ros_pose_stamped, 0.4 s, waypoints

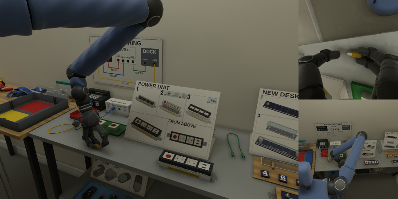R 459 -302 17, -10 -38 -92, 24 88 -40, 42, tips 0 -33 158, 15 31 160, -15 32 160. Base. Camera -196 -862 593, 84 39 -38, 42 -91 0
pose: {position: {x: 0.4594, y: -0.3016, z: 0.0170}, orientation: {x: -0.131, y: -0.970, z: 0.202, w: 0.026}}
gripper: {position: 0.0417}
thumb: {thumb_x: 0.0000, thumb_y: -0.0327, thumb_z: 0.1584}
index: {index_x: 0.0152, index_y: 0.0313, index_z: 0.1598}
middle: {middle_x: -0.0152, middle_y: 0.0317, middle_z: 0.1596}
base: {forward: 0.0000, left: 0.0000, turn_left: 0.000}

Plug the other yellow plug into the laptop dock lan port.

pose: {position: {x: 0.4594, y: -0.3023, z: 0.0207}, orientation: {x: -0.131, y: -0.969, z: 0.206, w: 0.026}}
gripper: {position: 0.0453}
thumb: {thumb_x: 0.0000, thumb_y: -0.0356, thumb_z: 0.1584}
index: {index_x: 0.0152, index_y: 0.0343, index_z: 0.1599}
middle: {middle_x: -0.0152, middle_y: 0.0348, middle_z: 0.1601}
base: {forward: -0.0001, left: 0.0000, turn_left: 0.000}
